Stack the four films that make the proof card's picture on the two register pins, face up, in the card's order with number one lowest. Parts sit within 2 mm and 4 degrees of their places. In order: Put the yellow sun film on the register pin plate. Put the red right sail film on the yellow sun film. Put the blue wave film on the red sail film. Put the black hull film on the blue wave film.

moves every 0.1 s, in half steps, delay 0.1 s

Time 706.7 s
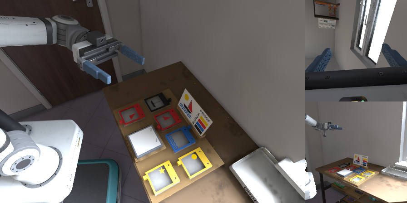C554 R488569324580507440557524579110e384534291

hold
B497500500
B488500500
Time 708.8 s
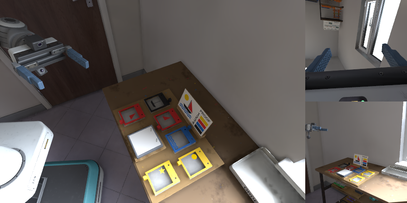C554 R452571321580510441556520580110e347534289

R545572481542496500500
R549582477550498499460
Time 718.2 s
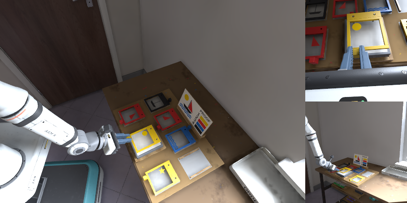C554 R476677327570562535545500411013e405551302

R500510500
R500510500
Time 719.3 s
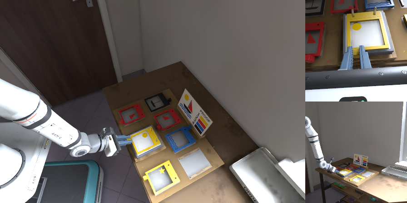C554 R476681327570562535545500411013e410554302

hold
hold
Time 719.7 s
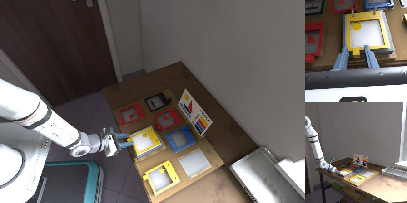C554 R476681327570562535545500411033e410554302

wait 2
R490480495
R480458493
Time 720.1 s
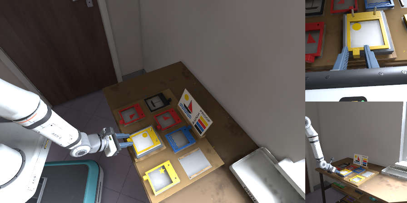C554 R476681327570562535545500411033e410554302

R468444502
R461446518498500502500
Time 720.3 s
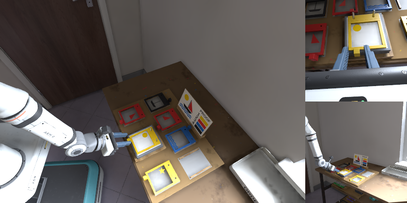C554 R473676326570562535545500411033e406551301

R454460545498500504500
R450474567498500504500
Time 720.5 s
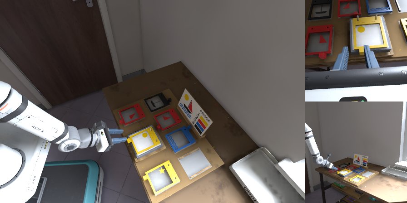C554 R469670329569563535545500411033e398546302

R451488581498498504500
R453498583498498506500
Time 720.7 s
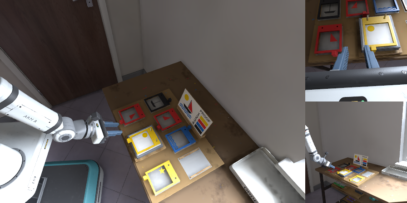C554 R464668337568564534545500411033e391544305

R462516568
R473532552498500504500
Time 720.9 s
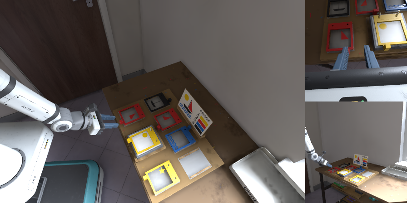C554 R459668345567566534545500411033e388543309

R486544529
R493540512
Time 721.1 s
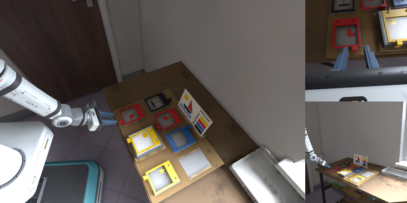C554 R456672350566567533545500411033e389544314

R498526502
hold
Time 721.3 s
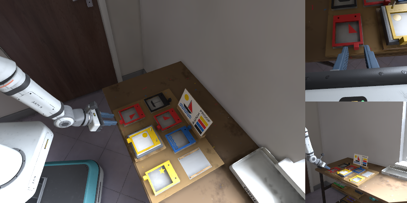C554 R456677350566567533545500411033e393547317

hold
hold
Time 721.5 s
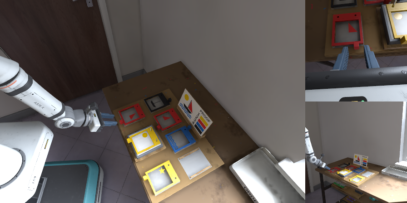C554 R456677351566567533545500411033e394548318

hold
R510514505
R521528511
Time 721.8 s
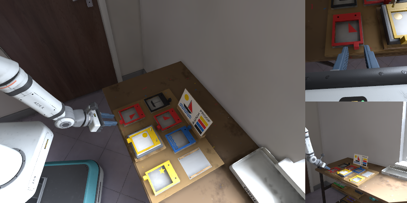C554 R456677351566567534545500411033e394548318

R529538514
R529536514
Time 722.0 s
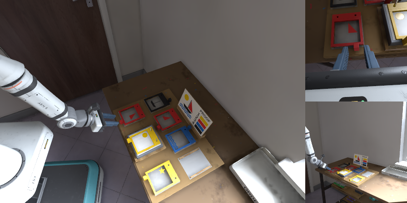C554 R458680352566567534545500411033e398550320

R523530513
R517522509
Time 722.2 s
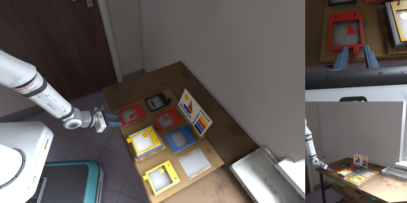C554 R461684353566567534545500411033e402554322

R508512504
hold
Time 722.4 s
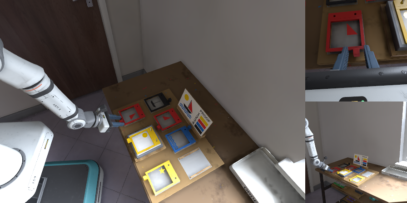C554 R463687354566567534545500411033e405556324

hold
hold
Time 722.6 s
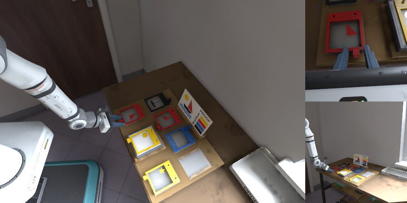C554 R463687354566567534545500411033e405556324

R500500500500500500467
hold
hold
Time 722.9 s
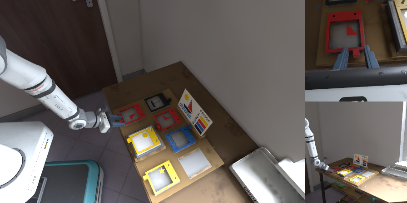C554 R463687354566567534545500411030e405556324

hold
hold
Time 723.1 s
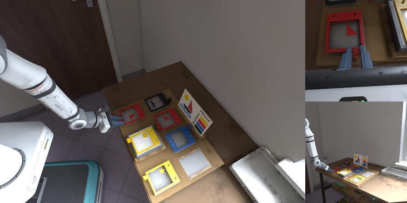C554 R463687354566567534545500411014e406557324

hold
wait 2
R500484500
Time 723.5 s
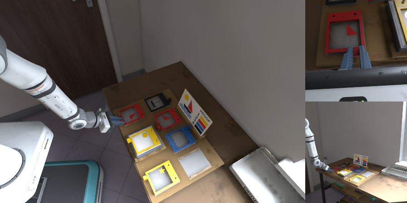C554 R463687354566567534545500411013e406557324

R500466498
R503450488
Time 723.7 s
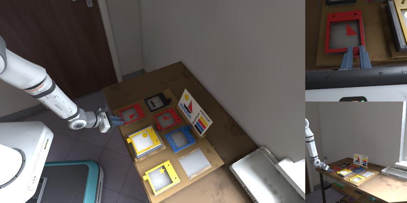C554 R463686354566567534545500411013e405556324

R511444475
R522446457
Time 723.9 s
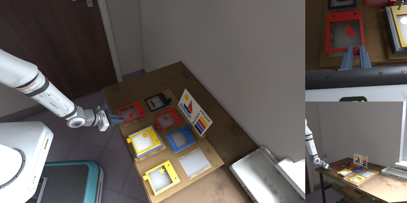C554 R464681354566567534545500411013e401552321

R529456438
R538470422
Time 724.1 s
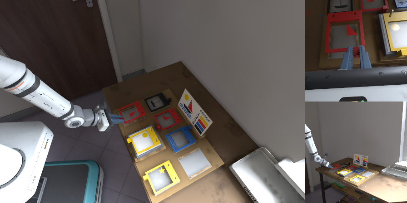C554 R466675349566567534545500411013e397548315

R541482416
R543492413
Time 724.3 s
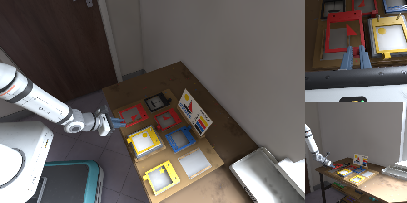C554 R469672341566567534546500411013e396546309

R541498414
R537500420
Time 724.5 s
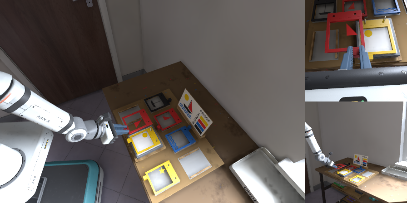C554 R474671332566567534546500411013e397546304

R532498432
R525498448
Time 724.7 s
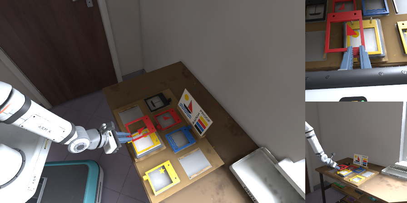C554 R478671323566567534546500411013e399547299

R518500463
R509506479
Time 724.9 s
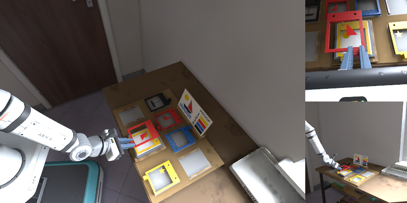C554 R481671317566567534546500411013e400547296

R504508492
R502506500
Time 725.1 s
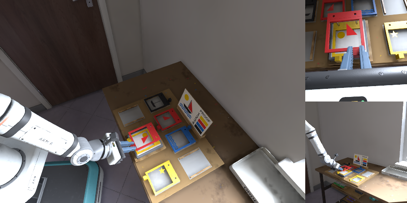C554 R482671315566567534545500411013e401548294

hold
hold
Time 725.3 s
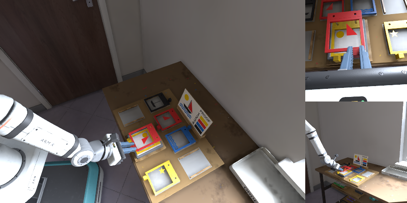C554 R482672315566567534545500411013e402548294

hold
R498502500
R496506500
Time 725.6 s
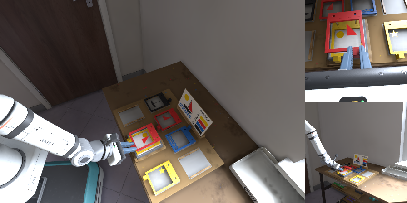C554 R482672315566567534545500411013e402549294

R496510500
R498510500
